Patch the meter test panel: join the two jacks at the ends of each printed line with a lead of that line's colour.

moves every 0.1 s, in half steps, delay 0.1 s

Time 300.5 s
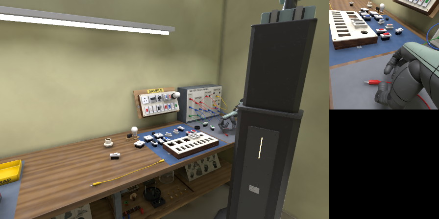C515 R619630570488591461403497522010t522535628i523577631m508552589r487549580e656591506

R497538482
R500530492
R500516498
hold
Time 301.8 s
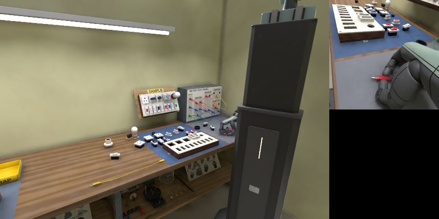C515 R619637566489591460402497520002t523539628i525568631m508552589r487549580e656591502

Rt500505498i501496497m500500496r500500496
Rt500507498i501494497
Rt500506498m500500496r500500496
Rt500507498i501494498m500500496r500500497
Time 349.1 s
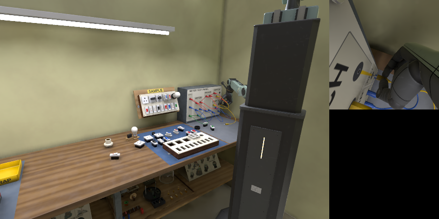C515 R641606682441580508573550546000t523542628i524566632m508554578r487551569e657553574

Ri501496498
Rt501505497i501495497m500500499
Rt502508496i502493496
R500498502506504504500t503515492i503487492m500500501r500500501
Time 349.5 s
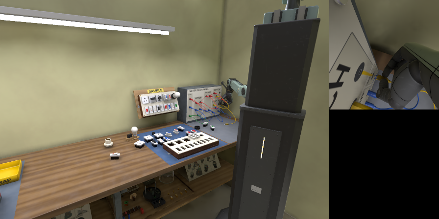C515 R641606682441580508573550546000t522542628i525566632m508554578r487551569e657553574

R500498502510506508500t503522487i504480486m500500501
R498498504508506506500t504525485i503476483m500500499r500500499
R496496504i502475482r500501498
R496498504t506525485m500500498
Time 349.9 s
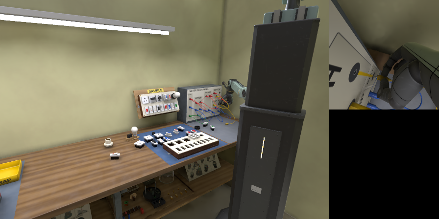C515 R641606683438578514573550546000t521543628i526567632m508554578r487551570e657556571

R494500508502500500500
R493496512t506525484
R493494512
R489494515
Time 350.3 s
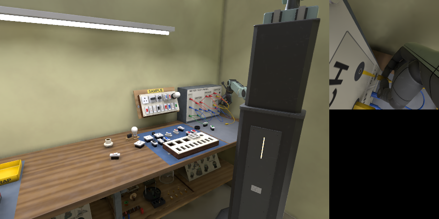C515 R640606684438577515573550546000t521543629i525566632m508554576r487552568e656555572

R487494517
R487494517
R489494513
Rt505524485
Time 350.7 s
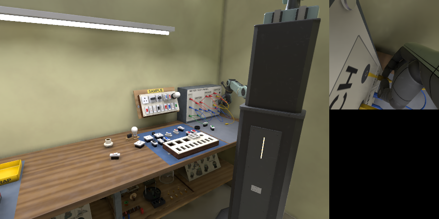C515 R639605685439578514574550546000t520543628i524566632m508554576r487552568e656554573

R491494514
hold
hold
R496496506t504519490i504480487
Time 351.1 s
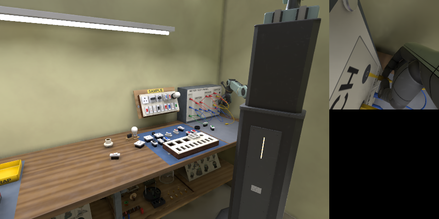C515 R639605685439578515574550546000t520543628i524566632m508554576r487552568e656553573

R500498500t502507497i502493496
R500500500t500499500i500500499
R500500498i500501500
R500500496t499499500i499501500
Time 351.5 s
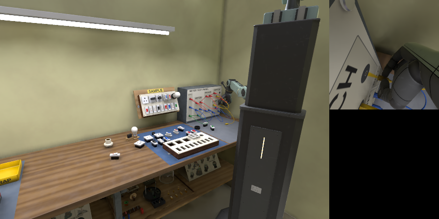C515 R639605685439577515574549546000t520542628i525567632m508554576r487552568e656554573

R504500494
R517490485t500497500i500501500
R533476475500498500500t501493500i500506499m500499503r500499502
R552466458502492498500t502492500i499509498m500499507r500498506
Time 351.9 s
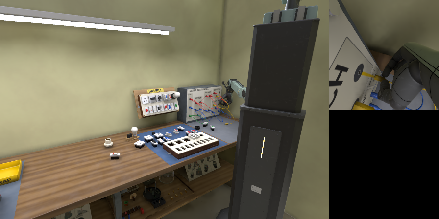C515 R641604683439577515574549546002t520540628i524569632m508554576r487552568e657556571

R565468439504482494500t502496500m500498509r500497508
R557486427508464490500t501500500i499503499m500500507r500498508
R541506422511450485500t501502500m500500506
R524522419515444483500i500499500m500501504r500500503
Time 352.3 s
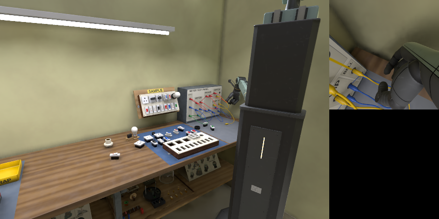C515 R654599666442582506563540566010t522535628i523577630m508552587r487548578e664569558

R512530417517444485500
R500534414521444487500r500500501
R494534414524444489500
R488536418524444491500
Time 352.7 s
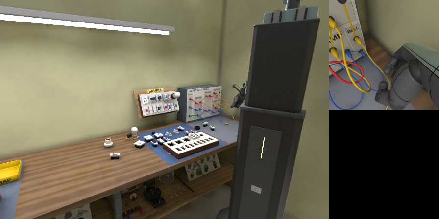C515 R655606650451587497538524590009t522536628i523576631m508553589r487548579e665578544

R485538423524446493500
R481546429526446495500
R479554437526448497500
R478558455518462499500
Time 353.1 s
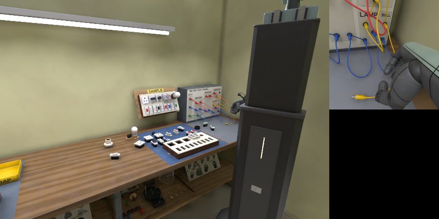C515 R651616632459591496494501600009t522536628i523576631m508553589r487548579e665587522

R479556473510478502500
R487534487504490502500
R496512496
R500500500500500500500
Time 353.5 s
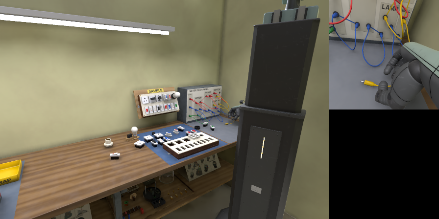C515 R648624628459591496483496599009t522536628i523576631m508553589r487548579e664588518

hold
hold
hold
R482514497500504500500
R466530493500508500500
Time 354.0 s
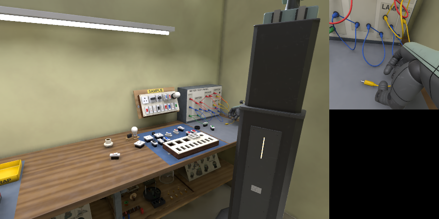C515 R648624628459591496483496599009t522536628i523576631m508553589r487548579e664588518

R466544493500508500500
R474550495500506500500
R484544497
R494532498
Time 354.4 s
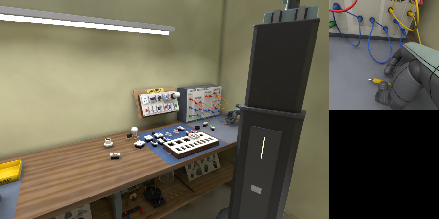C515 R641633627459591498488497599009t522536628i523576631m508553589r487548579e662589514

R498516500
hold
hold
Rt500500501i500498500
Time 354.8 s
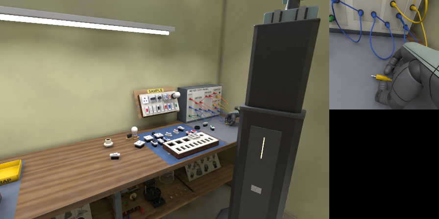C515 R641637627459591498489497599009t522536628i523576631m508553589r487548579e661590513

Rt500504501i501495500
hold
Ri501495500
Rt499502500i500495500
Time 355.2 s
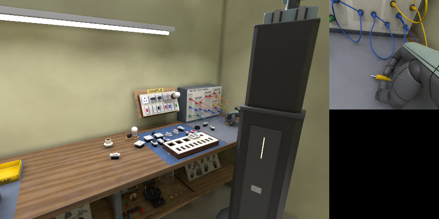C515 R641637627459591498489497599004t523539629i524572631m508553589r487548579e661590513

Ri500495500
Rt499503500i500499500
Rt499500499i500499499
Rt500503498i501496497m500500497r500500498
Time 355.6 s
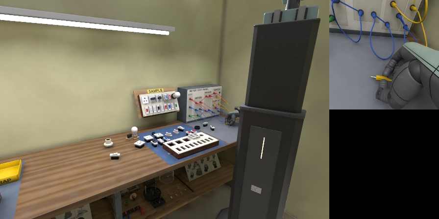C515 R641637627459591498489497599001t523541629i524569631m508553589r487548579e661590513

Rt500505497i501493496m500500496r500500496
Rm500500496
Rt500507498i501494498m500500496r500500496
Rt500506498i501495498m500500496r500500497
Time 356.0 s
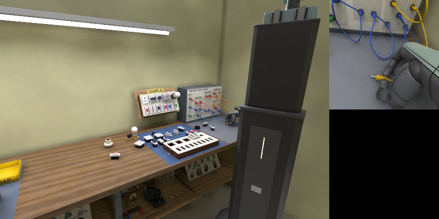C515 R641637627459591498489497599000t523541628i525567629m508553585r487548576e661590513

Rm500500496r500500497
Rt500507497i501494497m500500496r500501497
R502498500m500500496r500501497
R508474502500506500500m500500497r500501497
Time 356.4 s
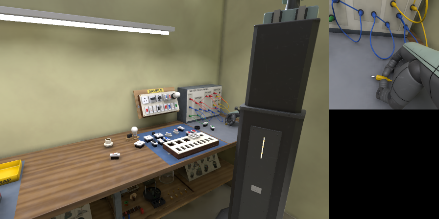C515 R641637627459591498489497599000t523541628i525567630m508553580r487549571e661590513

R516444505500512500500t501506498i501495498m500501497r500501497
R530418511500522500500
R545402518500534500500r500502499
R551394526500542500500t501507497i501494498r500502499
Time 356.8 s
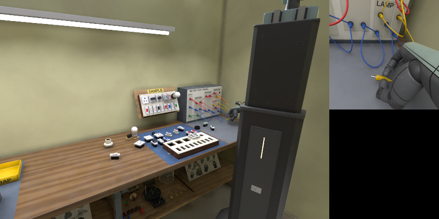C515 R646623629459591504502497600000t523541628i525567630m508554576r487550568e662590512

R551392532498546498500i501493497
R546394540496552498500t500508497
R536394550494556498500i501492496
R513402565494560498500
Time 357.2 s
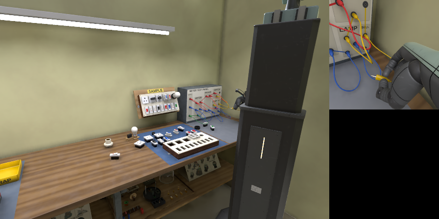C515 R657600636463591517538498592000t523542628i525567631m508554576r487552567e662588518

R492412582494560498500
R474424595496554498500
R463434606500546500500
R455452608502536500500
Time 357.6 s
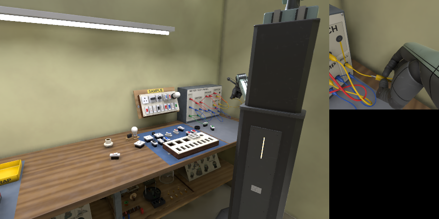C515 R655582655472592528573501569000t523542629i525567631m508554576r487552567e657580541

R450468602502526498500
R456486582502516498500
R466498558502508500500
R481504529
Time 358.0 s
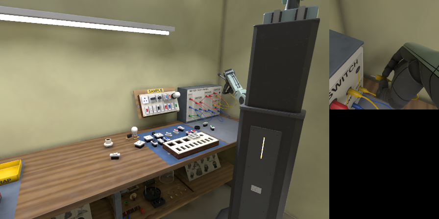C515 R646577676478592532584501555000t523542629i525567631m508554576r487552567e648566560

hold
Rt501507497i502493497
Rt501504498i501495498
Ri500496498m500500501r500499501
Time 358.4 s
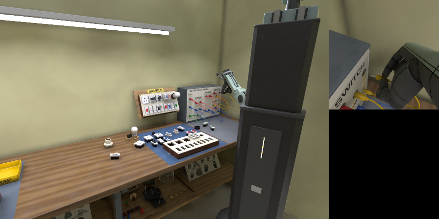C515 R645577678478592533584500554000t523542629i525566631m508554576r487552567e647564563

R500500500i500496498m500500502r500499502
hold
R502500500
R502500500
hold
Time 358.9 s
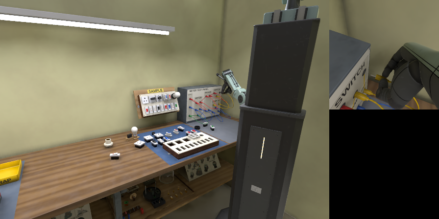C515 R645577678478592533584500554000t523542629i525566631m508554578r487551569e647564563

hold
R496498504500504498500
R490498508500510498500
R488498511498508498500
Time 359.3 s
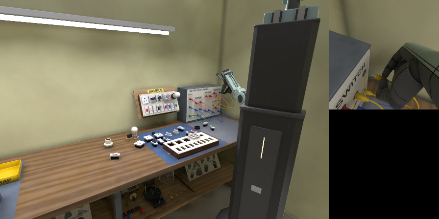C515 R645577679479592534585500553000t523542629i525566631m508554578r487551569e647563563

R488500511498504498500
R492500510
R496500508
R496498506
